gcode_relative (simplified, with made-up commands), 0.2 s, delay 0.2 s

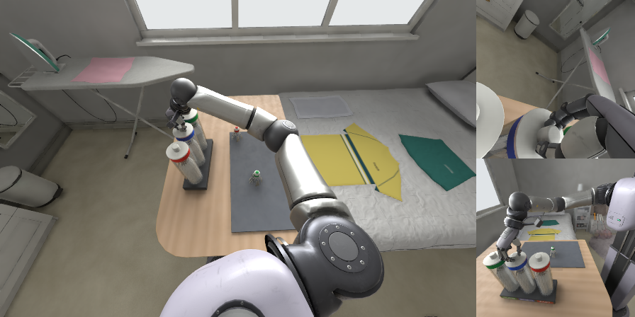R 596 27 281, -3 -9 -100, 80 59 -8, 17, tips 12 23 104, 19 51 105, 6 53 104, -8 34 49. Base. Head -21 57. Camera 115 -28 735, 50 -19 -84, -36 -93 0

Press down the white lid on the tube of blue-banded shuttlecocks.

G91 G1 X2.9 Y7.3 Z0.5 A-1.7 B0.6 C-0.1 S2.2
M100 (ring) 0.0 0.9 -0.8
